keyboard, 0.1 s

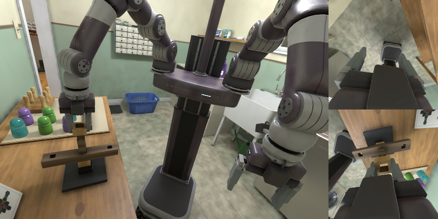R -245 334 436, -6 100 2, -91 -4 -41, 41. L 267 312 237, 0 100 0, -93 0 36, 94. Base. Camera 1351, 7 45 89, 99 -15 0

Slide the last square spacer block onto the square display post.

R> d1 f3 x40
